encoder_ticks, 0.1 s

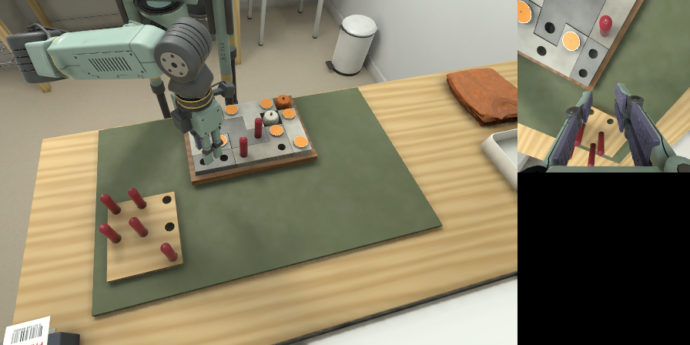R joints 34 110 -68 103 -64 105 -60, 631 165 179, 0 1 -100, 69 72 0, 33. Torso joints 617. Base. Camera 1011 282 701, -53 0 -85, -4 100 3
2440,3303,1278,3220,1321,3247,1366,33,617,0,0,2048

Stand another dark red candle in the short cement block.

2480,3275,1263,3173,1273,3262,1266,33,617,0,0,2048
